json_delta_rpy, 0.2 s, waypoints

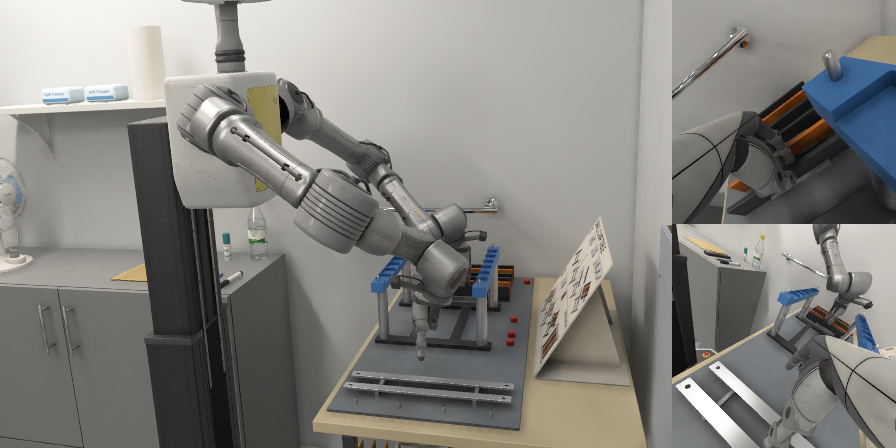R 446 -103 107, -18 0 -98, -12 99 2, 65, tips 9 -5 134, 16 105 135, 7 47 81, -11 44 71. L 531 430 64, 0 0 -100, -11 -99 0, 11, tips 16 -36 135, 25 -63 136, 7 -63 136, -11 -64 132. Base. Camera 578 -1435 687, -21 95 -23, 98 20 -6

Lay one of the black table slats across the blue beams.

{"right": {"position": {"x": 3.2, "y": -9.3, "z": -6.3}, "rotation": {"roll": 0.0, "pitch": -0.1, "yaw": 0.5}, "grip": 0.49, "thumb": {"thumb_x": 2.0, "thumb_y": 10.0, "thumb_z": 0.0}, "index": {"index_x": 0.1, "index_y": -10.4, "index_z": -1.0}, "middle": {"middle_x": 0.0, "middle_y": -0.4, "middle_z": 0.2}, "ring": {"ring_x": 0.4, "ring_y": -0.4, "ring_z": 0.4}}, "left": {"position": {"x": 0.2, "y": 1.0, "z": -15.1}, "rotation": {"roll": 0.2, "pitch": 0.0, "yaw": -0.2}, "grip": 0.00, "thumb": {"thumb_x": 1.0, "thumb_y": -5.5, "thumb_z": -0.1}, "index": {"index_x": 0.0, "index_y": 5.9, "index_z": -0.5}, "middle": {"middle_x": 0.0, "middle_y": 5.8, "middle_z": -0.5}, "ring": {"ring_x": 0.0, "ring_y": 5.9, "ring_z": 0.0}}, "base": {"forward": -0.1, "left": -0.1, "turn_left": 0.0}}
